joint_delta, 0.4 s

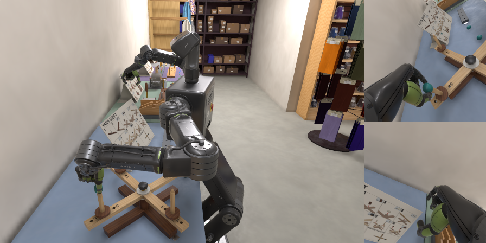R joints 115 65 -90 117 -99 82 -128, 461 -263 376, 1 1 -100, 100 0 1, 39, tips 15 10 115, 15 84 115, 6 43 74, -10 41 66, -21 39 60. L joints 88 125 -87 115 123 -70 -60, 225 475 235, 0 -1 -100, -71 71 -1, 12, tips 15 -28 124, 15 -65 125, 6 -44 68, -10 -40 60, -21 -40 54. Torso joints 461. Base. Camera -213 1007 772, 24 -88 -42, -96 -27 1

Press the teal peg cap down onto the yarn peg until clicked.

R500500500500500500500501t500501499i500500500m500500500l500500500 L499499511500503493506488t501488497i501511497m500500496r500499497l500499497 B500500500
